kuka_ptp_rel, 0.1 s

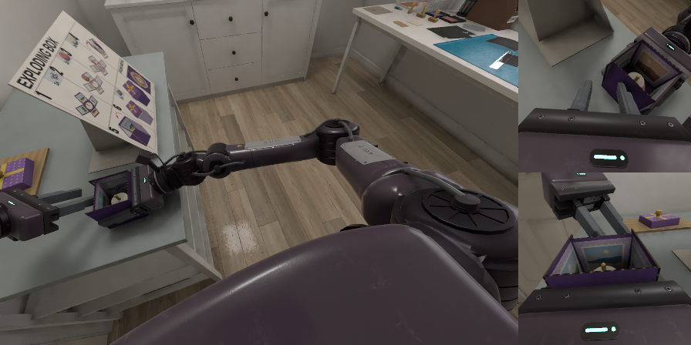R joints 62 27 -86 97 -8 12 -119, 462 195 41, 8 99 -14, 100 -8 0, 89. L joints 116 90 -116 125 -43 11 -100, 484 230 66, 48 -57 -67, -76 -65 0, 40. Torso joints 555. Base. Camera 119 -32 456, 51 -27 -82, -46 -89 0

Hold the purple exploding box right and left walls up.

R: PTP_REL {A1 0.10, A2 -0.02, A3 0.02, A4 0.04, A5 -0.13, A6 -0.14, A7 0.13}
R: GRIP(84.2)
